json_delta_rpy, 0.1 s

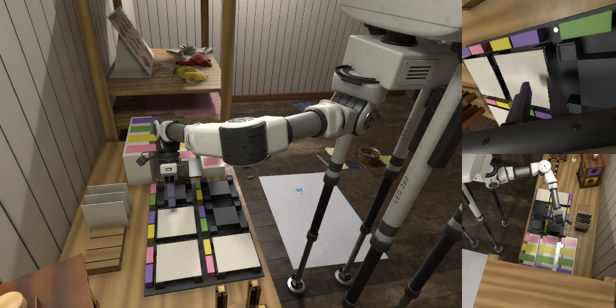R 735 -44 62, -1 50 -86, 0 -86 -50, 24. Base. Camera 697 601 659, -18 -81 -55, -98 19 4

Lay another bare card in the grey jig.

{"arm": {"position": {"x": 15.0, "y": 2.8, "z": 12.2}, "rotation": {"roll": -2.9, "pitch": -0.1, "yaw": -0.2}}}
